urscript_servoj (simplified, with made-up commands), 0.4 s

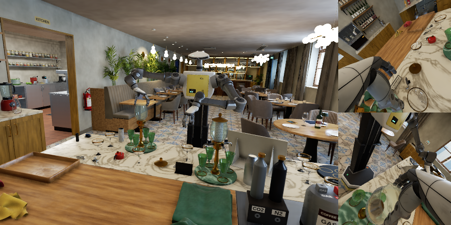R joints 53 90 -51 104 131 -79 -84, 513 -428 406, 6 -1 -100, -28 96 -3, 90, tips 9 -5 134, 25 100 136, 7 103 136, -11 100 132. L joints 53 35 -62 111 34 -75 56, 638 23 298, 0 0 -100, -91 42 0, 77, tips 11 -4 134, 26 -97 136, 7 -98 135, -11 -44 71. Torso joints 924. Base. Camera 2117 298 702, -94 -28 -21, -29 96 3
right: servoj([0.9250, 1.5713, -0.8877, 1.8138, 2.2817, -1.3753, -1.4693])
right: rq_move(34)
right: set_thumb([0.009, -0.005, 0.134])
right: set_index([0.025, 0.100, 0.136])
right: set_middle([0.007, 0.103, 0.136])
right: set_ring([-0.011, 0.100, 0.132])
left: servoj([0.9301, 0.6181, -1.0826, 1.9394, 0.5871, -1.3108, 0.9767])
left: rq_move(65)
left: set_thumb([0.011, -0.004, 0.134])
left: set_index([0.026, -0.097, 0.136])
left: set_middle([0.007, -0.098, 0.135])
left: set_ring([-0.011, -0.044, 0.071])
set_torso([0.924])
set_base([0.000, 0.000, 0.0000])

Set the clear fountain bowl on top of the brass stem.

right: servoj([0.9194, 1.5651, -0.8911, 1.8182, 2.2686, -1.3737, -1.4718])
right: rq_move(71)
right: set_thumb([0.009, 0.022, 0.136])
right: set_index([0.022, 0.084, 0.136])
right: set_middle([0.007, 0.094, 0.135])
right: set_ring([-0.011, 0.097, 0.132])
left: servoj([0.9293, 0.6187, -1.0826, 1.9410, 0.5860, -1.3111, 0.9773])
left: rq_move(64)
left: set_ring([-0.011, -0.043, 0.071])
set_base([0.000, 0.000, 0.0003])
